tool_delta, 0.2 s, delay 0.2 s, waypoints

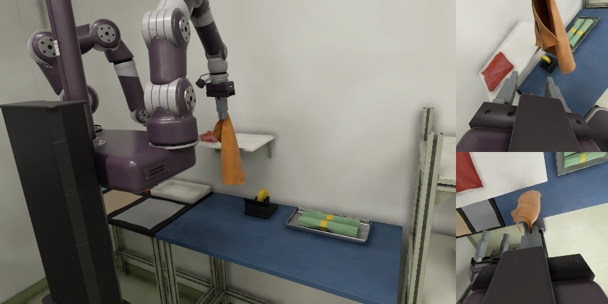R -30 171 1109, 3 100 8, 82 2 -57, 2. L -152 253 1153, 73 51 46, 9 60 -80, 57. Base. Camera 1480, -2 27 96, 100 6 0

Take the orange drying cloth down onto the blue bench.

R500493500500498534498 L526515493514523487503 B500500500
